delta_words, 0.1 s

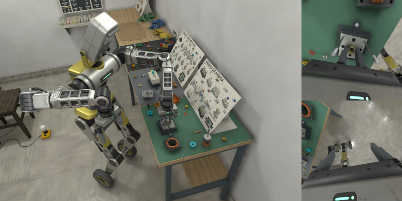R -217 762 644, 0 100 0, -50 0 -87, 110. L 53 1000 907, 0 100 0, -97 0 -26, 23. Base. Camera 1055, -3 67 74, 100 5 0

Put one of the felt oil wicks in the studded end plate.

L down 2 close 3 B500500500
